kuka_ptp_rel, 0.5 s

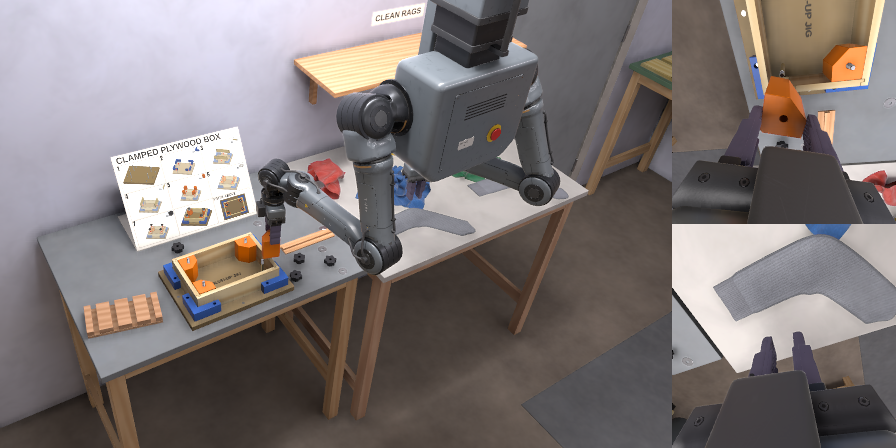R joints -32 12 -18 128 5 -94 30, 231 -180 167, 0 0 -100, -23 -97 0, 22. L joints -24 -1 11 125 16 -102 44, 279 330 189, 0 0 -100, 94 -33 0, 49. Torso joints 686. Base. Camera -902 1095 1420, 59 -50 -64, -59 -80 8

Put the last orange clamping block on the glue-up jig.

R: PTP_REL {A1 0.00, A2 0.01, A3 -0.05, A4 -0.04, A5 0.00, A6 0.05, A7 0.05}
L: PTP_REL {A1 1.47, A2 -0.49, A3 3.20, A4 -2.50, A5 3.00, A6 0.84, A7 8.41}
L: GRIP(39.7)
